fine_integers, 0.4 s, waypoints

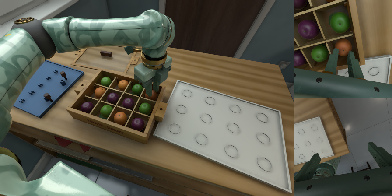R 542 -384 302, 0 0 -100, 0 -100 0, 110. L 487 158 64, 0 0 -100, 93 -38 0, 22. Base. Head 26 52. Camera 189 33 440, 55 27 -79, 44 -90 0
54247,-38427,30246,-31415,2,22,11000,48725,15770,6389,26056,17517,-23,2170,0,0,0,4550,9158

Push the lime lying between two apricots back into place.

54221,-38445,30270,-31414,3,7,11000,48183,19517,8657,27079,15908,-14,5079,6,3,-3,4550,9153
